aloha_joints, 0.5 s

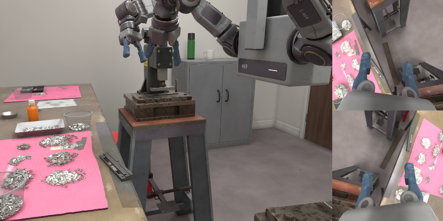R joints 137 15 7 69 -40 -70 85, 475 -156 1034, -6 49 -87, 79 56 26, 72. L joints 130 19 60 75 52 -59 34, 441 63 1044, -9 -49 -87, -77 59 -25, 72. Torso joints 405. Base. Camera 674 826 1087, -29 -93 -24, -95 30 0
[2.269, 0.330, 1.056, 1.306, 0.916, -1.036, 0.585, 1.00, 2.393, 0.254, 0.128, 1.206, -0.703, -1.214, 1.487, 1.00, 0.405, 0.000, 0.000, 0.000]

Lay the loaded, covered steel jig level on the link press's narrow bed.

[2.075, 0.495, 1.150, 1.193, 0.869, -0.946, 0.788, 1.00, 2.180, 0.228, 0.401, 1.073, -0.490, -1.002, 1.789, 1.00, 0.405, 0.000, 0.000, 0.000]
